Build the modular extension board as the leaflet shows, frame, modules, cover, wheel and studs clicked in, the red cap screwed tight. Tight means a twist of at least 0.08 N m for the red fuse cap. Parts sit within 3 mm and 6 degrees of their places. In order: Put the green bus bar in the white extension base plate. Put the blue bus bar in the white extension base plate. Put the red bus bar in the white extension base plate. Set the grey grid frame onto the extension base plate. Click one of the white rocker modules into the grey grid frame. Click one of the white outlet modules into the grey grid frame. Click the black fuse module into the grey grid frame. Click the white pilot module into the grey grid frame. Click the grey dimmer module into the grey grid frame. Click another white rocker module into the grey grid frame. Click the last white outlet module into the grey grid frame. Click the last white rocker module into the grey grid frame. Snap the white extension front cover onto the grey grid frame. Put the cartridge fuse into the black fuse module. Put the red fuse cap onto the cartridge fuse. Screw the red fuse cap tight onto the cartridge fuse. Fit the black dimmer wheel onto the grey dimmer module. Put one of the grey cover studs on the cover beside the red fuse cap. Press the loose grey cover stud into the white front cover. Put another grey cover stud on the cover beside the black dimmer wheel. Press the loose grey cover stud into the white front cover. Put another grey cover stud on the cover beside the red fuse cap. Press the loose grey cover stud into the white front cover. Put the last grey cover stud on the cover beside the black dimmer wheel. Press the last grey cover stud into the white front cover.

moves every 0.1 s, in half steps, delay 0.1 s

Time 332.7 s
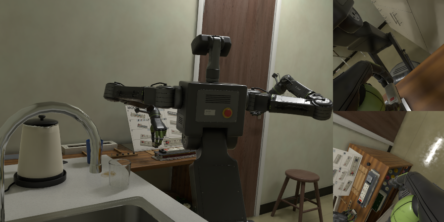C508 R624548704405529494521581555096t515488623i521606624m504606625r487607622l472604602e682540623 L494609697500600499455500590038t515481624i524427625m506427625r490459557l478458552e435540671

L599498573502494498500r500499499e578510579
L597498573502494498500e585508574
L599500571502494500500e592508568
L599498571502492500500e597512559
Re500504500 L597498571502492500500e604514554
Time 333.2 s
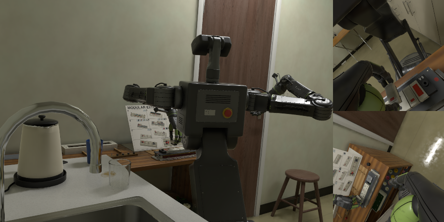C508 R624548704405529494521581555096t515488623i521606624m504606625r487607622l472604602e682540623 L521610717499600499450500587038t515481624i524427625m506427625r490458556l478458551e457542692

L592506570502494500500e608516543
L585518563502496500500e610520534
L561530546502496498500e585522519
L528542521
L505534505
